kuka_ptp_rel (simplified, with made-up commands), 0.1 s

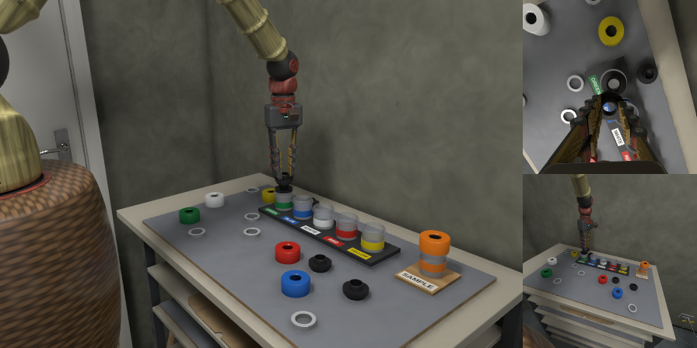R joints -7 42 26 68 0 43 -62, 722 91 1003, 0 0 -100, 94 -35 0, 27. Torso joints 412. Base. Camera -14 -751 1360, 58 75 -31, 78 -62 -3

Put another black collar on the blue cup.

PTP_REL {A1 1.11, A2 0.83, A3 -0.20, A4 -0.77, A5 0.00, A6 0.14, A7 -1.11}
GRIP(21.6)
